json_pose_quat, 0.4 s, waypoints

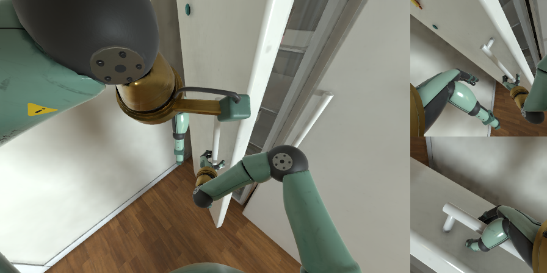R 465 -66 987, 59 -72 -35, 77 63 0, 30, tips 13 16 105, 18 61 106, 4 58 105. L 327 34 1239, 0 0 -100, -100 0 0, 81, tips 13 10 103, 18 -89 104, 3 -89 105. Camera 138 -2 1423, 72 -3 -69, -4 -100 0
{"right": {"position": [0.465, -0.066, 0.987], "rotation": [0.514, 0.353, 0.743, -0.242], "gripper": 0.030, "thumb": [0.013, 0.016, 0.105], "index": [0.018, 0.061, 0.106], "middle": [0.004, 0.058, 0.105]}, "left": {"position": [0.327, 0.034, 1.239], "rotation": [0.000, 0.707, -0.707, 0.000], "gripper": 0.081, "thumb": [0.013, 0.010, 0.103], "index": [0.018, -0.089, 0.104], "middle": [0.003, -0.089, 0.105]}}

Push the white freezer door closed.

{"right": {"gripper": 0.014, "thumb": [0.013, 0.024, 0.105], "index": [0.018, 0.049, 0.106], "middle": [0.004, 0.049, 0.106]}}
